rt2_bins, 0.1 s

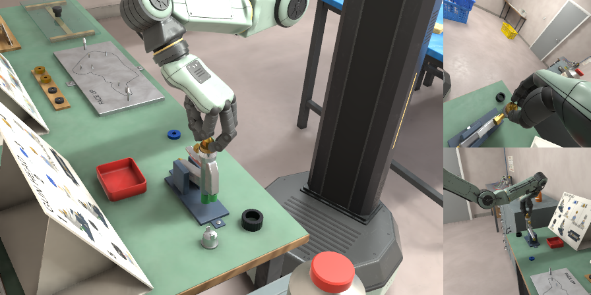R 693 8 188, 0 0 -100, -11 99 0, 20, tips 21 37 149, 31 76 150, 8 75 150, -13 51 68. Base. Camera 1302 503 747, -64 -48 -60, -63 77 5

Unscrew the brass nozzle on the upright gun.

0 128 128 128 128 128 101 193 128 128 128 128 128 128 128 128 128 128 127 130 128 128 128
